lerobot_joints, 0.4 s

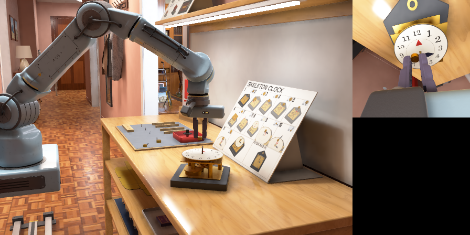R joints 34 42 12 82 -28 67 -97, 585 -267 135, 0 0 -100, 86 -51 0, 13. Torso joints 503. Base. Camera 180 -1253 387, 32 93 -19, 95 -32 0
{"j1.pos": 34.2, "j2.pos": 41.8, "j3.pos": 12.2, "j4.pos": 82.1, "j5.pos": -27.9, "j6.pos": 66.7, "j7.pos": -97.3, "grip.pos": 18, "t1.pos": 502.7, "forward.pos": 0.0, "left.pos": 0.0, "turn_left.pos": 0.0}

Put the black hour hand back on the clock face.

{"j1.pos": 35.9, "j2.pos": 43.3, "j3.pos": 11.9, "j4.pos": 79.5, "j5.pos": -28.4, "j6.pos": 67.9, "j7.pos": -99.9, "grip.pos": 0, "t1.pos": 502.7, "forward.pos": 0.0, "left.pos": 0.1, "turn_left.pos": 0.0}
